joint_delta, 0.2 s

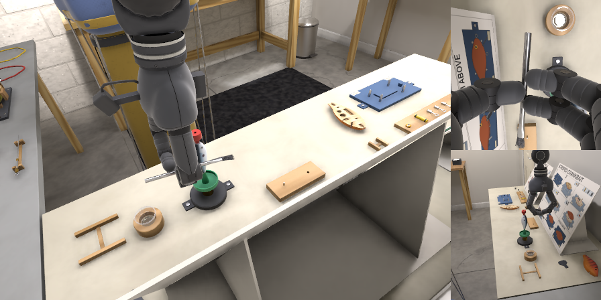R joints 105 29 -117 107 -73 5 -9, 727 -141 183, 0 -9 -100, -100 9 -1, 0, tips 0 -12 159, 15 9 160, -15 8 160. Torso joints 828. Base. Camera 1037 -197 484, -68 30 -66, 48 87 -10

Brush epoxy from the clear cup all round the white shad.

R491511515505471520738501t500505499i500491493m500490492 B500500500
